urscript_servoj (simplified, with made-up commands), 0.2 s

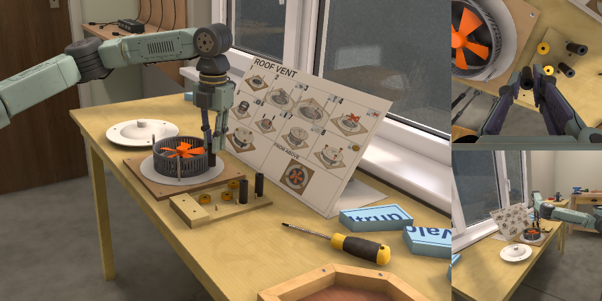R joints -25 103 80 83 78 101 -86, 764 -171 134, 0 -1 -100, 45 -89 0, 19. Torso joints 580. Base. Camera 264 -1075 568, 47 79 -40, 86 -50 1
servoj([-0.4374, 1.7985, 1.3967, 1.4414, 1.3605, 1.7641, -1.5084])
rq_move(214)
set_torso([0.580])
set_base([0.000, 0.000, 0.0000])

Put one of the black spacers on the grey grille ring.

servoj([-0.4854, 1.8109, 1.3929, 1.3715, 1.3673, 1.7861, -1.3926])
rq_move(238)
set_base([0.000, 0.000, -0.0001])
